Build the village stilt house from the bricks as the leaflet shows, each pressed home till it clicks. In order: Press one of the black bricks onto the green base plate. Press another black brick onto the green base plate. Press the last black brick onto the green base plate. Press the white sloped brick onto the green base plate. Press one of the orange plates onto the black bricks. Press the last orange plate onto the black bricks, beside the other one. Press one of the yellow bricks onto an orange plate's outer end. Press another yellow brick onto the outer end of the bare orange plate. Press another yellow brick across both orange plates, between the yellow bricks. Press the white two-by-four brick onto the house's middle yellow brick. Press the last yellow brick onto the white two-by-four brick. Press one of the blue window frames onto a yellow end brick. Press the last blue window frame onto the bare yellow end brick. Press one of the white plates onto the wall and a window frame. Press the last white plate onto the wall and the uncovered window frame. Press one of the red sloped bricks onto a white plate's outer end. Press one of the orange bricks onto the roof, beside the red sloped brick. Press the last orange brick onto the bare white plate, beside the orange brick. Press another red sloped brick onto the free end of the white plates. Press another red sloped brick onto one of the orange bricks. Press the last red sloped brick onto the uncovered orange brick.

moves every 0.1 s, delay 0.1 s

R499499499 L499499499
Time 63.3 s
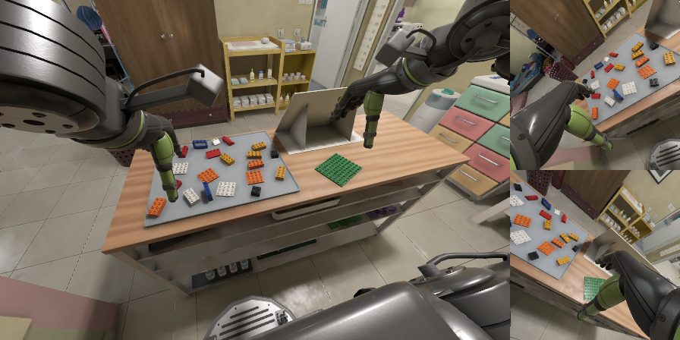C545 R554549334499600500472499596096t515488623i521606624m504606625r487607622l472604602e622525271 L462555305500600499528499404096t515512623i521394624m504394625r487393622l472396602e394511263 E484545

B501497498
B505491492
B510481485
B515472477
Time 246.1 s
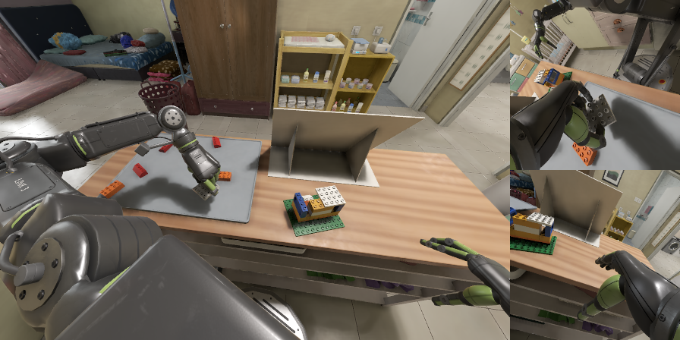C547 R602607274476591534524471593096t515488623i521606624m504606625r487607622l472604602e603593163 L467607330499600501429499570035t515488611i516419611m506456565r490458558l478459553e392553309 E533547

L559487489499514499500t501481496i502518495r500499499l500499499
L559487489500515499500
L559487489500515499500t500480495i502519494m500500499r500499499l500500499
L560488489500514499500
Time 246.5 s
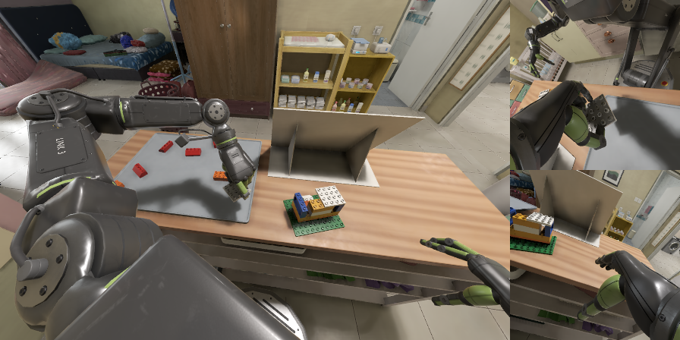C547 R602607274476591534524471593096t515488623i521606624m504606625r487607622l472604602e603593163 L492602325499600500446500584036t516488611i515419611m506455564r490457557l478458552e413540328 E533547

L560488489500514499500e564478529
L559489488500514499500e568482523
L558490489500514499500e565487516
L554492489500513499500e563494511
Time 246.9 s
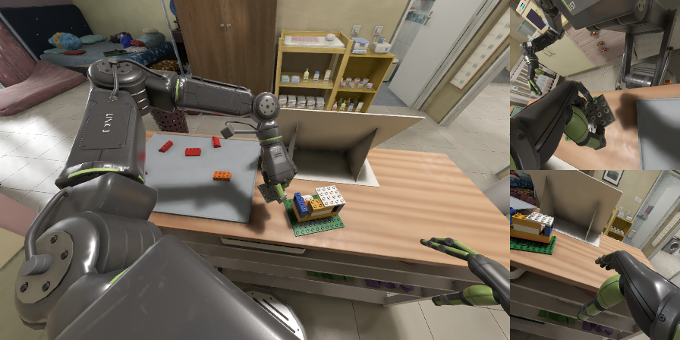C547 R602607274476591534524471593096t515488623i521606624m504606625r487607622l472604602e602593163 L518597320499600500465500594036t515488611i515419611m506455564r490457557l478458552e441532339 E533547

L549494490500512499500e557497505
L539498491500510499500
L529502494501507499500
L515505497501504499500
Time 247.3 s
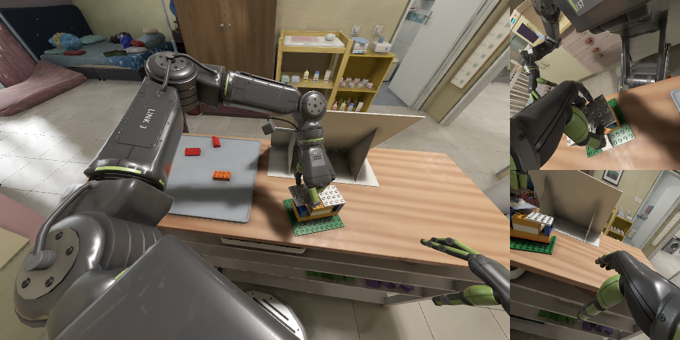C547 R602606274476591534524471593096t515488623i521606624m504606625r487607622l472604602e602593163 L536596317499600500480500598036t515488611i515419611m506455564r490457557l478458552e462532340 E533547

L503507499
L498505500
hold
hold
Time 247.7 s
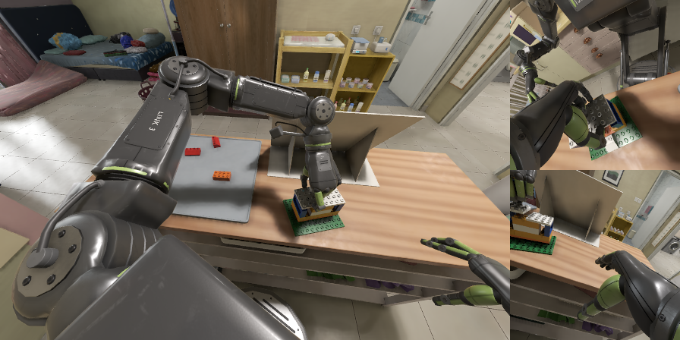C547 R602606274476591534524471593096t515488623i521606624m504606625r487607622l472604602e602593163 L537599316500600500481500598036t515488611i515419611m506455564r490457557l478458552e464533340 E533547

hold
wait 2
L497499499
hold
hold
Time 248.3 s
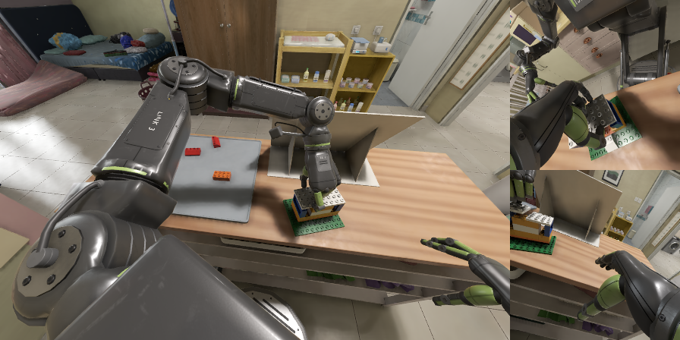C547 R602606274476591535524471593096t515488623i521606624m504606625r487607622l472604602e602593163 L537599316500600500481500598036t515488611i515419611m506455564r490457557l478458552e464533340 E533547

hold
L501501500500501502500
L504503501500501503500
L503504501
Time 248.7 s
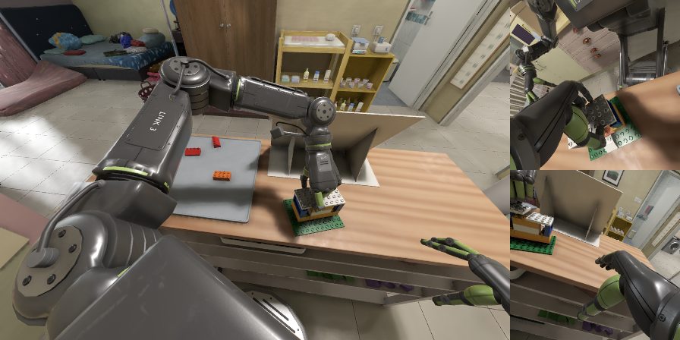C547 R602606274476591535524471593096t515488623i521606624m504606625r487607622l472604602e602593163 L538599317498600500482499598036t515488611i515419611m506455564r490457557l478458552e466533340 E533547

L501503501
L499503500
L498503499
L498502499
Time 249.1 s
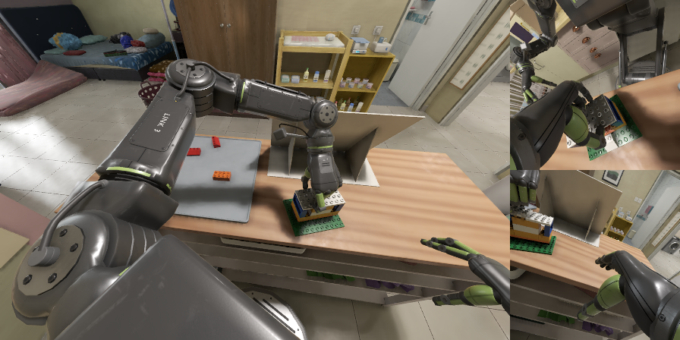C547 R602606274476591535524471593096t515488623i521606624m504606625r487607622l472604602e602593163 L538601317497600500482499598036t515488611i515419611m506455564r490457557l478458552e467534340 E533547

hold
hold
L498506500501500501500e504497499
L498512500502500501500e505498499
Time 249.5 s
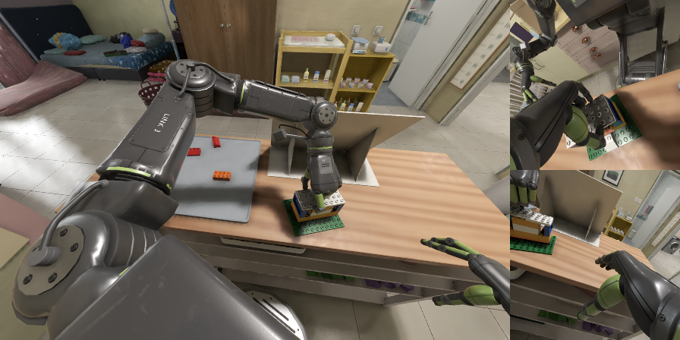C547 R602606274476591535524471593096t515488623i521606624m504606625r487607622l472604602e602593163 L538602317497600501482499598036t515488611i515419610m506455564r490457557l478458552e467534340 E533547

L497516500503501501500e504503500
L496517501503501502500
L496517501
hold
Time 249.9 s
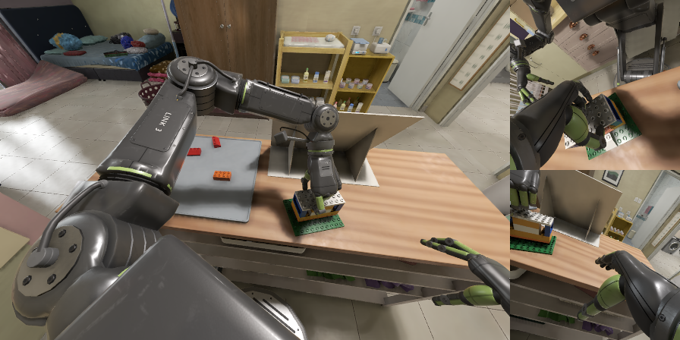C546 R602606274476591535524471593096t515488623i521606624m504606625r487607622l472604602e602593163 L539603317497600504482495598037t515489610i515419608m506455564r490457557l478458552e468533341 E533547

hold
L497506501498500500500t501484498i502514498m500500499r500500499l500500499
L499496500496500500500t500494500i500505500l500500499
L499492500496500500500t500501501i500499501m500500501r500500501l500500501
L499488499t499504505i499497504m500500501r500500501l500500501
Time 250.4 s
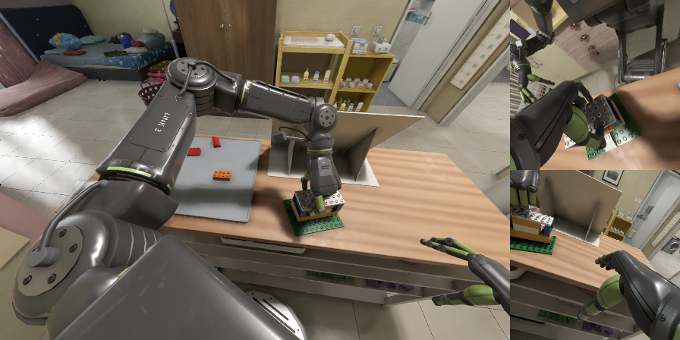C547 R602606274476591534524471593096t515488623i521606624m504606625r487607622l472604602e602593163 L538602317496600501482498598037t515489611i515419610m506455563r490457556l478458551e467534340 E533547

L499486499t500506508i500495508m500500502r500500501
L497485500t500508511i500492514m500501505r500500502l501502503
L491483504500498499500t499505509m500501507r500503504l501501503e489489499
L482481509500494499500t501502505i501498506m500501507r500503504l501502505
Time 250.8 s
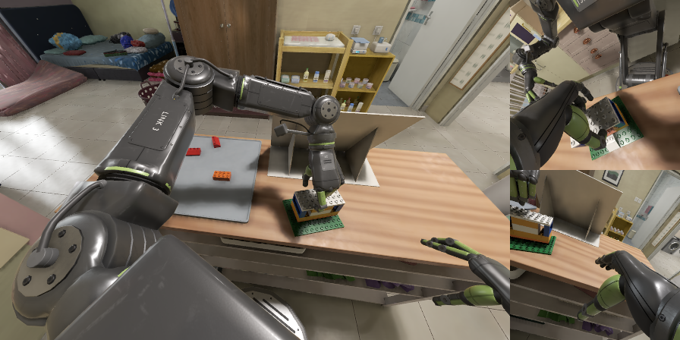C547 R602606274476591535524471593096t515488623i521606624m504606625r487607622l472604602e602593163 L538596317497600500481499598048t515497621i515411622m506456567r490457559l478460553e465531340 E533547

L469484517500489500500t502499502i500499502m500500505r500501502
L457490523500485500500t503500501m500500503r500500502l501501504e448497498
L449494528500483500500t501501500r500500502l500500502e440500494
L446495530500482500500t498501500m500500501r500500502l500500502e438506490
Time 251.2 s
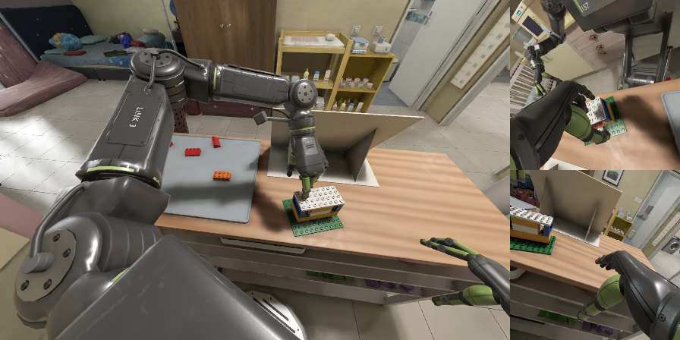C547 R602607274476591535524471593096t515488623i521606624m504606625r487607622l472604602e602593163 L526591324497600500467499594049t516497625i515409625m506457573r490460562l479461558e450529339 E533547

L446497532500481500500r500500502e441509486
L446499533500480500500r500500502e444511482
L447500533500481500500r500500502e450513480
L448501533500481500500e455515478
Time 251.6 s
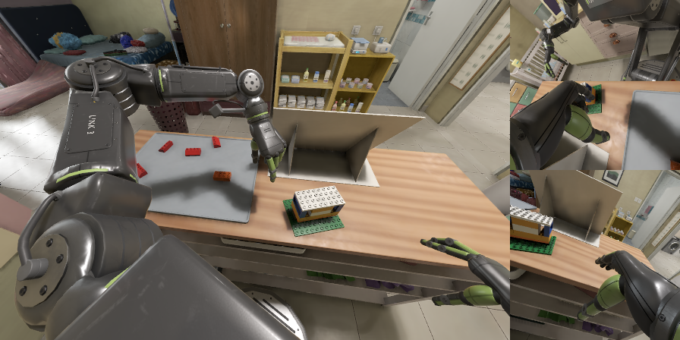C547 R602607274476591535524471593096t515488623i521606624m504606625r487607622l472604602e602593163 L500590339498600499438500579050t515498625i515409626m506457574r490460565l478461560e419535331 E533547

L449502534500481500500e460516477
L449502535501481500500e468515479
L450503535501481500500
L450504536500480501500
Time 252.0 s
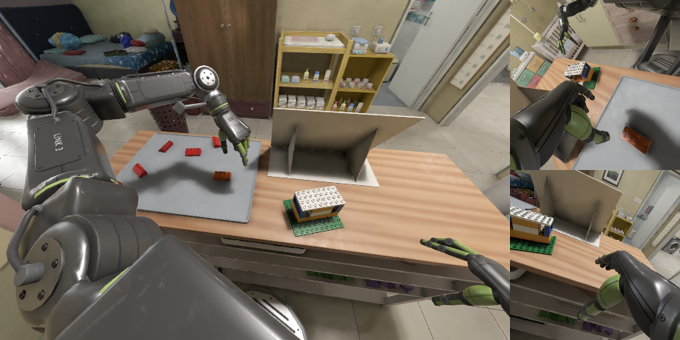C547 R602607274476591535524471593096t515488623i521606624m504606625r487607622l472604602e603593163 L478591354500600499418500558050t515498625i515409626m506457574r490460566l478461560e404542321 E533547

L450505536500480501500
L451507537501481500500
L452509537501481500500
L453510537500481500500
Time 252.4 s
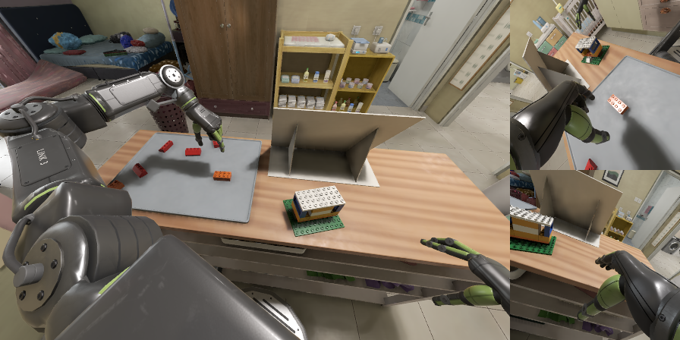C547 R602606274476591535524471593096t515488623i521606624m504606625r487607622l472604602e603593163 L456594370500600499405500531050t515498625i515409626m506457574r490460566l478461560e399547316 E533547

L457512536501482501500
L460515535501483501500
L468516529501486501500
L476517522501490501500
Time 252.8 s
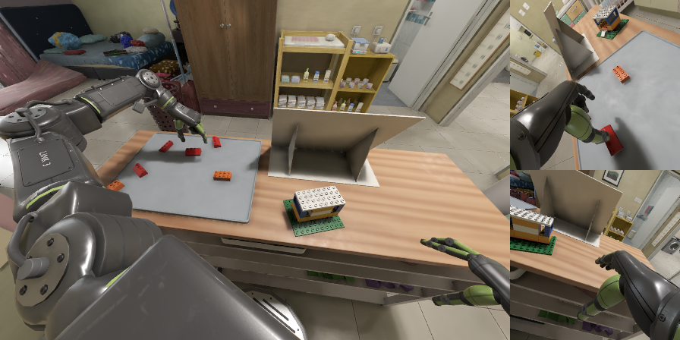C547 R602606274476591535524471593096t515488623i521606624m504606625r487607622l472604602e603593163 L437601385500600499400500504050t515498625i515409626m506457574r490460566l478461560e401547318 E533547

L486516514501494500500
L494514507501497500500
L498508502
hold
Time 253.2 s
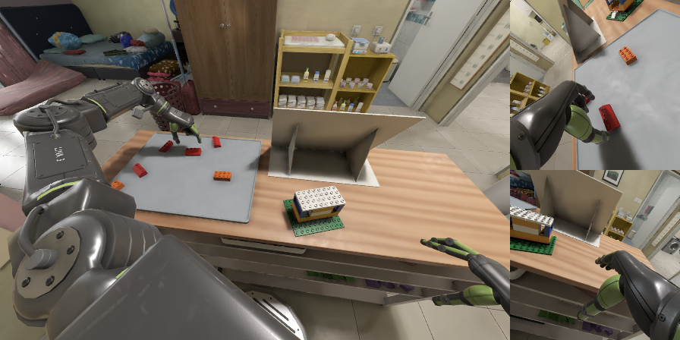C547 R602606274476591534524471593096t515488623i521606624m504606625r487607622l472604602e603593162 L431608391500600500400500496050t515498625i515409626m506457574r490460566l478461560e403548321 E533547

hold
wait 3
L502499500
L503499499
hold
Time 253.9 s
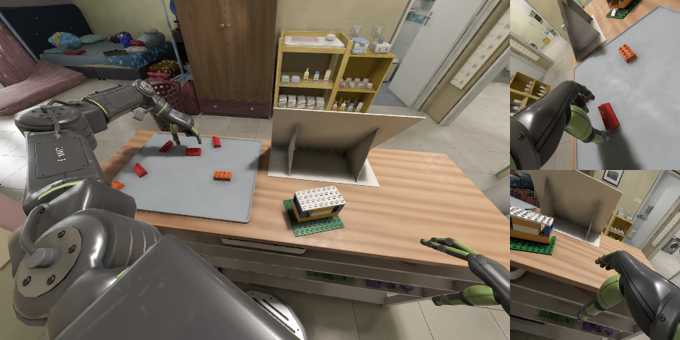C547 R602606274476591534524471593096t515488623i521606624m504606625r487607622l472604602e603593163 L431608391500600500400500496050t515498625i515409626m506457574r490460566l478461560e403548321 E533547

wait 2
Lt500501500i500499500
Lt500505500i500494500
Lt500510499i500489499
Lt500512498i500488498
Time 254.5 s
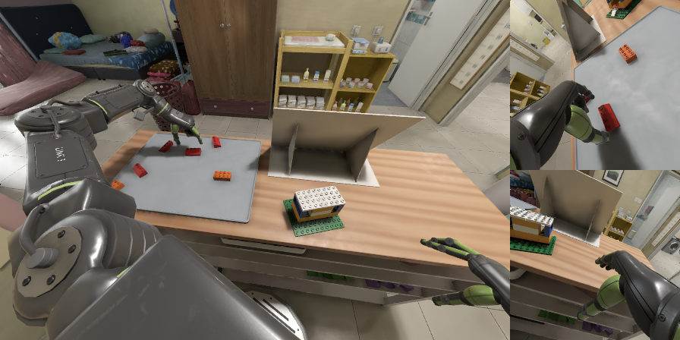C547 R602606274476591534524471593096t515488623i521606624m504606625r487607622l472604602e603593163 L431608391500600500400500496059t515503625i515402625m506457574r490460566l478461560e402548320 E533547

Lt501509498
hold
hold
Lt500501500
hold
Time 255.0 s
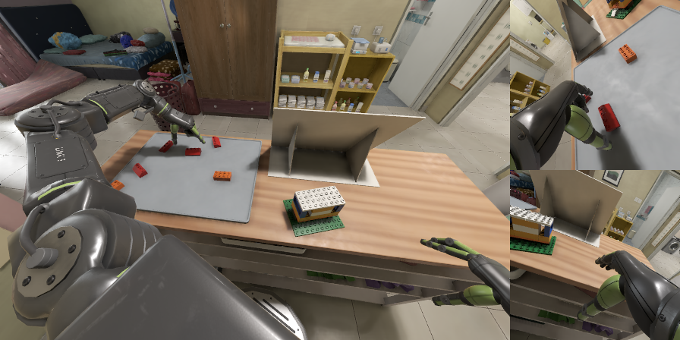C547 R602606274476591534524471593096t515488623i521606624m504606625r487607622l472604602e603593163 L431608391500600500400500496071t515512623i515395624m506457574r490460566l478461560e403548320 E533547

hold
hold
L501505499t500496501i500506501
L501511499t500488502i500509502
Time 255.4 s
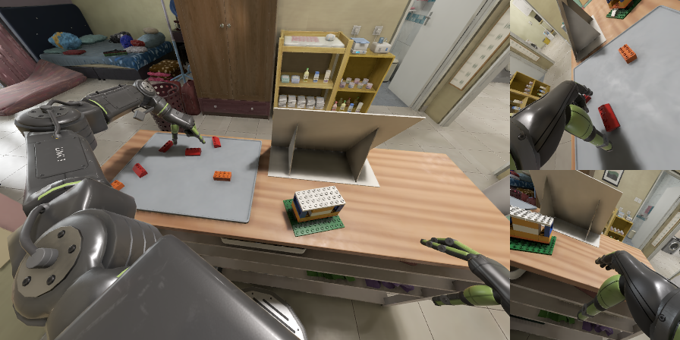C547 R602606274476591534524471593096t515488623i521606624m504606625r487607622l472604602e603593163 L432609390500600500400500496070t515512623i515396624m506457574r490460566l478461560e403548321 E533547

L500517499t500491501i501509501
L500520499t499494500i500506500
L501516500t500497500i500505500
L501509500t500499500i500502500
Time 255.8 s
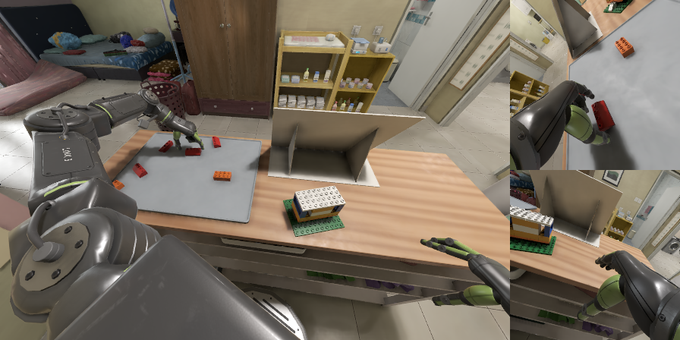C547 R602606274476591534524471593096t515488623i521606624m504606625r487607622l472604602e603593162 L432617390500600500400500496054t515501624i515407625m506457574r490460566l478461560e404550322 E533547

Lt500493501i500507501m500500499r500500499l500500499
Lt500498500i500501500m500500501r499500500l501500500
L501499499t500496500i500505500m500500499r500500499
Lt500501499i500497499m500500501r500500501
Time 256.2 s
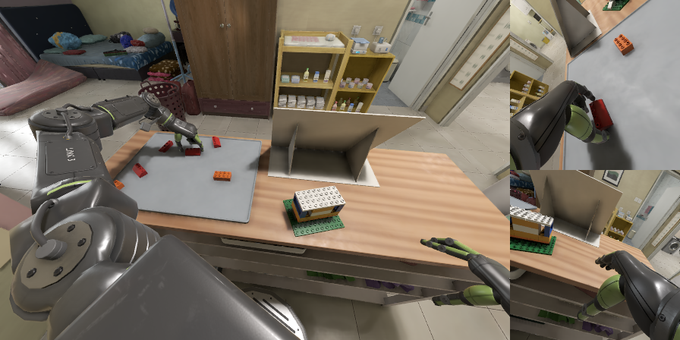C547 R602606274476591534524471593096t515488623i521606624m504606625r487607622l472604602e603593163 L432618390500600500400500496047t515497625i515412626m506456574r490460565l479461559e404550322 E533547

Lt500497500i500504500
L500500500t500489500i500511500
L501501500t500488500
L501501500t500491500i500505500
Lt500491500i501510500m500500498r500500499l500500499
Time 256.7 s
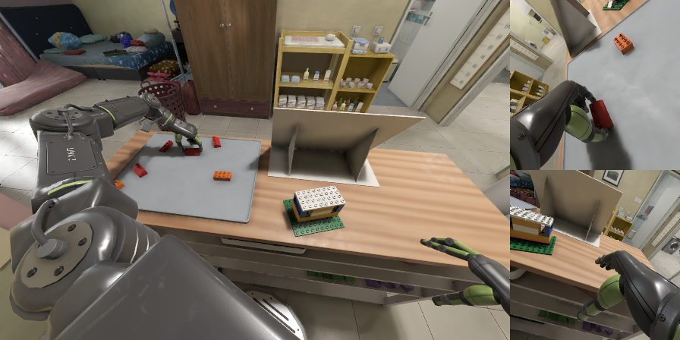C547 R602606274476591535524471593096t515488623i521606624m504606625r487607622l472604602e603593163 L432618391500600500400500496040t515492625i515417625m506457575r490460566l479461560e404550322 E533547

Lt501479498i502522497m500500497r500500497l500500498
L501499499t502468495i503532493m500500497l501500497
L500496499m500500497r500500497
L501491499t502466493i503532492m500500497r500500497l501500497
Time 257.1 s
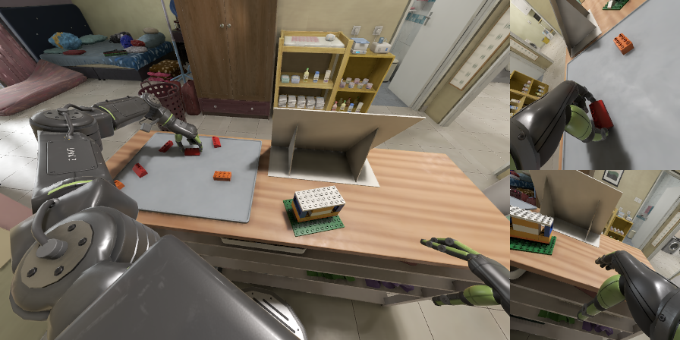C547 R602606274476591534524471593096t515488623i521606624m504606625r487607622l472604602e603593162 L431618390500600500400500496038t515491625i515419625m506456571r490460563l479461557e404550322 E533547

L507484495500499500500m500500497r500500497
L515480489500498500500m500500497r500500497l500500498
L527480480500496500500t502467494m500500497r500500497l500500498
L537481473500494500500
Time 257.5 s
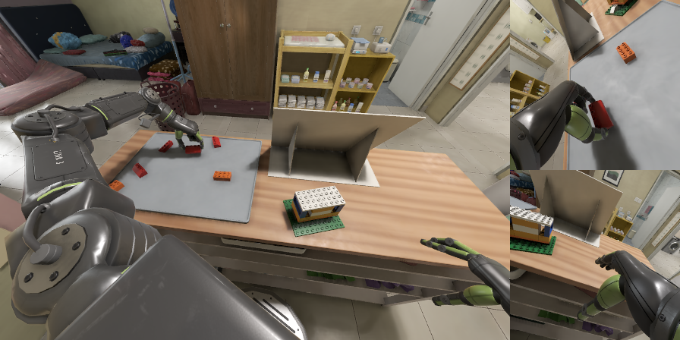C547 R602606274476591534524471593096t515488623i521606624m504606625r487607622l472604602e603593162 L438611386500600500400500493038t515491624i513419625m506456567r490460560l479461554e399550316 E533547

L545482468500492500500t501468494i505531493m500500497r500499498l500499498
L550483465499490500500t501469495i505530494m500500497
L554483464499487499500
L556484464500485499500t501470495i504529494m500499498r499499499l500499499
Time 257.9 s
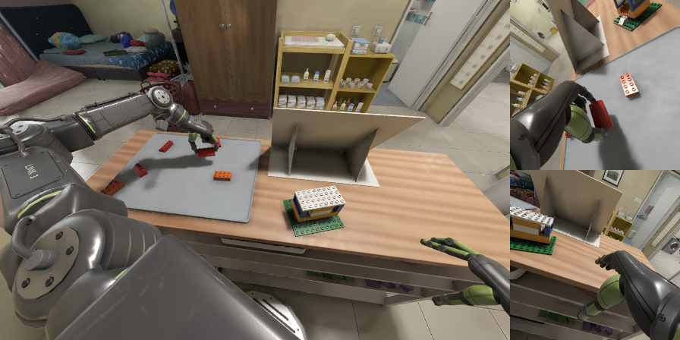C547 R602606274476591534524471593096t515488623i521606624m504606625r487607622l472604602e603593163 L459604372499600500402499478038t515491625i515419625m506456564r490459558l479460552e392552309 E533547

L556486465500484499500
L556486465499482499500t502469494i503530493r500499499l500499499
L557487466499480499500t502468494i502531493r500499499l500499499
L556488468499479500500
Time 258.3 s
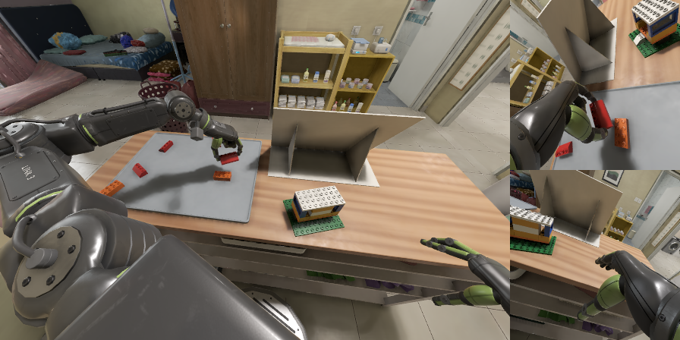C547 R602606274476591535524471593096t515488623i521606624m504606625r487607622l472604602e603593163 L483598357499600500412500453039t514491624i516419626m506455563r490458557l478459551e395550312 E533547

L555489470500478499500
L554489472500477499500e541478538
L554489473499475499500
L557489472499473499500
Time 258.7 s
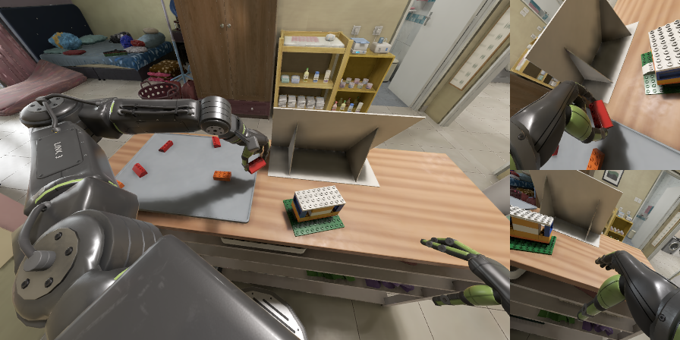C547 R602606274476591534524471593096t515488623i521606624m504606625r487607622l472604602e603593163 L506593345499600500432499427039t514491624i515419625m506455563r490458556l478458551e413541328 E533547

L559491471500472499500t503469494r500499499
L559492472500470500500
L560492472499469499500e606473510
L560493472499469499500e605475494
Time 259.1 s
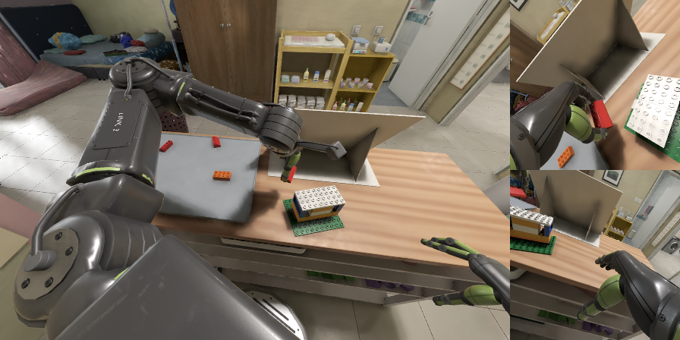C547 R602606274476591534524471593096t515488623i521606624m504606625r487607622l472604602e602593163 L532590332500600499470499405039t515491624i515419625m506455563r490457556l478458551e454530340 E533547

L555495474500470500500t502470495i503529494e594486484
L549498476500472500500e581497478
L539502481500477499500e561503478
L528507486500483499500t502471495i503528494e544503480
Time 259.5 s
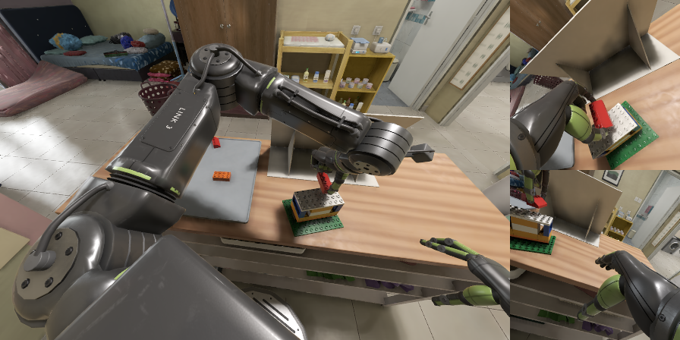C547 R602607274476591534524471593096t515488623i521606624m504606625r487607622l472604602e602593163 L553590323500600500511500401039t515491624i515419625m506455563r490457556l478458551e489527332 E533547

L514510493500491500500e525502487
L504509498500497499500
L499506500
hold
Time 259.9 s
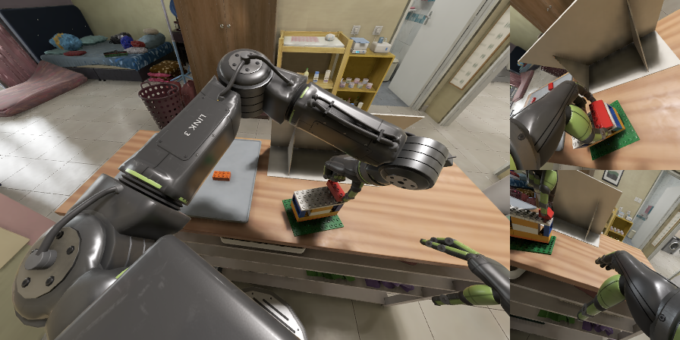C547 R601606274476591534524471593096t515488623i521606624m504606625r487607622l472604602e602593163 L557594321500600500520500402039t515491624i515419625m506455563r490457556l478458551e495528329 E533547

hold
hold
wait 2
L497499500
hold
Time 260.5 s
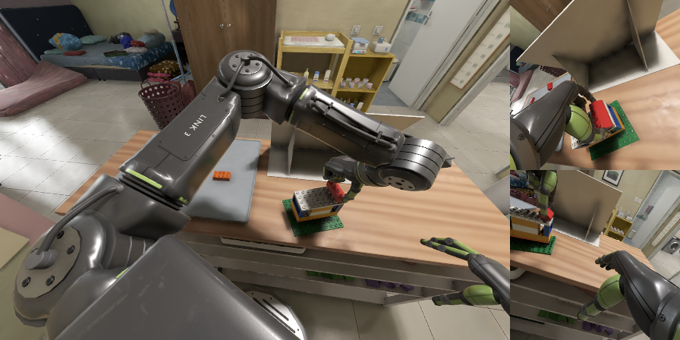C547 R602607274476591535524471593096t515488623i521606624m504606625r487607622l472604602e602593163 L557594321500600500519499402039t515491624i515419625m506455563r490457556l478458551e495528329 E533547

hold
L498499500
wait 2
L499500500500500501500
L499502500
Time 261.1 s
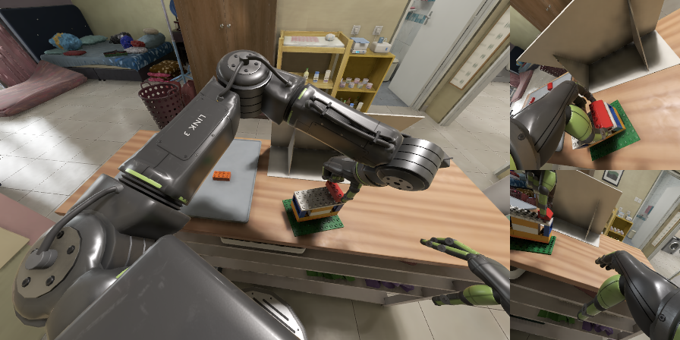C547 R602607274476591535524471593096t515488623i521606624m504606625r487607622l472604602e602593163 L557594321500600500519500402039t515491624i515419625m506455563r490457556l478458551e495528329 E533547

L499504500
L499505500
hold
hold
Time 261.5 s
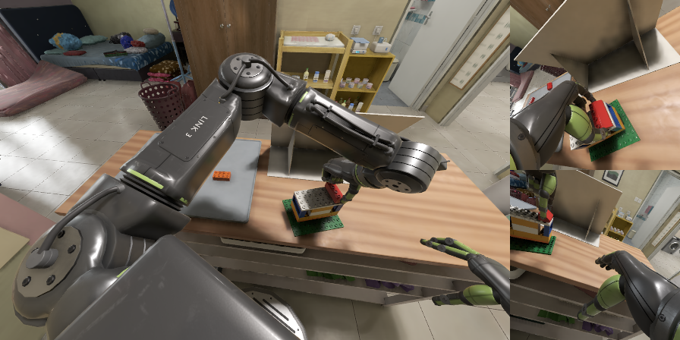C547 R602607274476591535524471593096t515488623i521606624m504606625r487607622l472604602e602593163 L557596322499600500519500402039t515491624i515419625m506455563r490457556l478458551e495529329 E533547

L499497500
L499494500
hold
L498497500
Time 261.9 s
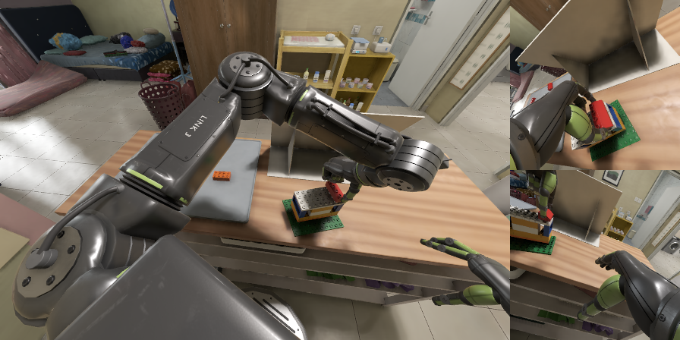C547 R602607274476591535524471593096t515488623i521606624m504606625r487607622l472604602e602593163 L557594322499600499519500402039t515491624i515419625m506455563r490457556l478458551e495529329 E533547

hold
hold
L499500500500501500500
L500502499
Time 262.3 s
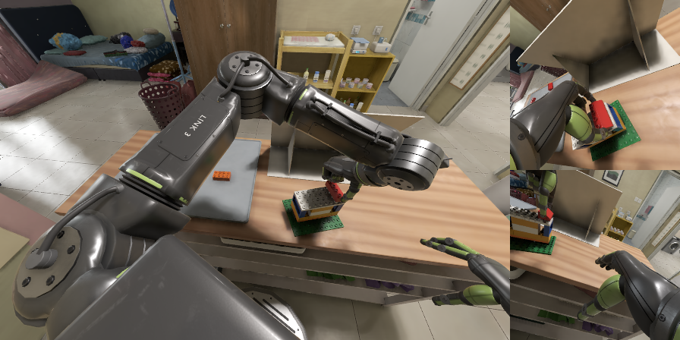C547 R602607274476591535524471593096t515488623i521606624m504606625r487607622l472604602e602593163 L557594322499600499519500402039t515491624i515419625m506455563r490457556l478458551e495529329 E533547

L499503499500501500500
L499503499
L498502499
hold
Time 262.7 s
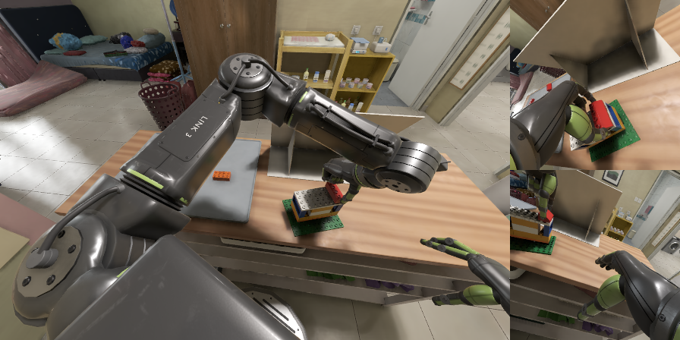C547 R602607274476591535524471593096t515488623i521606624m504606625r487607622l472604602e602593163 L557596321499600500518500402039t515491624i515419625m506455563r490457556l478458551e495529329 E533547

hold
L498506500
L498511500
L498515500499500501500
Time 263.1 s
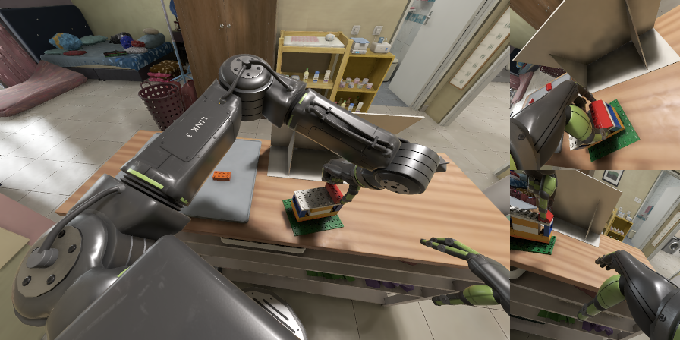C546 R602606274476591535524471593096t515488623i521606624m504606625r487607622l472604602e602593163 L557596322500600500518500402039t515491624i515419625m506455563r490457556l478458551e495530330 E533547

L498518500498501502500
hold
hold
L498511500
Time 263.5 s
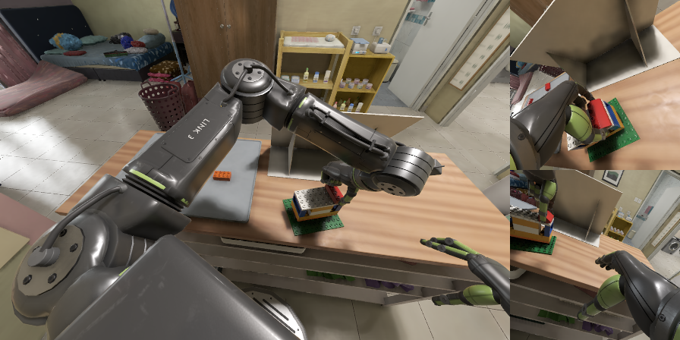C546 R602606274476591535524471593096t515488623i521606624m504606625r487607622l472604602e602593163 L557598322499600499517499401039t515491624i515419625m506455563r490457556l478458551e496531330 E533547

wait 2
L498512500
L498514500
L498514500
hold
Lt502470495i503529494
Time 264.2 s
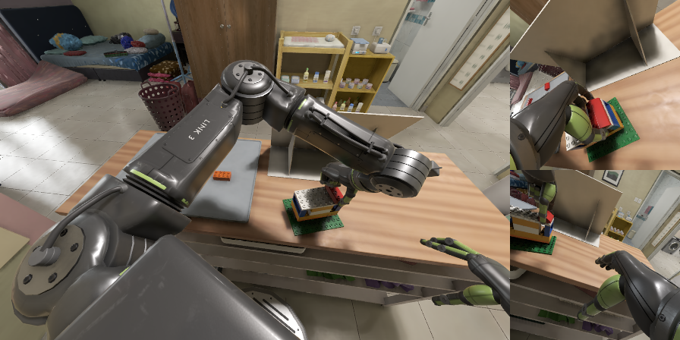C547 R602606274476591535524471593096t515488623i521606624m504606625r487607622l472604602e602593163 L557600322498600499517499401039t515491624i515419625m506455563r490457556l478458551e496533330 E533547

hold
Lt501477498i502522497
L499501500t500492500i501507500
L499499500t500501500i500499500
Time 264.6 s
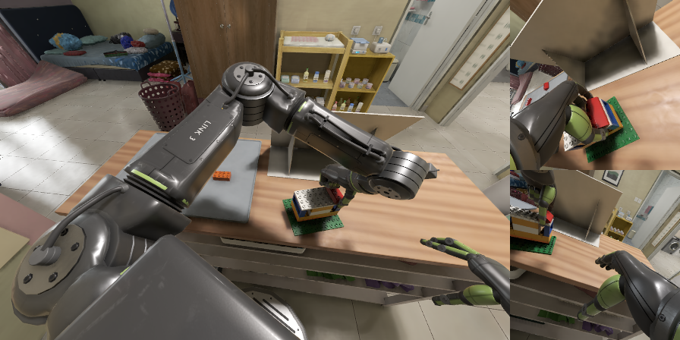C547 R602606274476591535524471593096t515488623i521606624m504606625r487607622l472604602e602593163 L557601322498600499517499401040t515492624i515419625m506455563r490457556l478458551e496533330 E533547

L499499500499501500500t500503500i500497500
L499498500t500504500i500495500
L499493500t500507500i500490500m500501505r500502504l500501504
L499486500t500504500i500493500m500502507r500501503l500501503
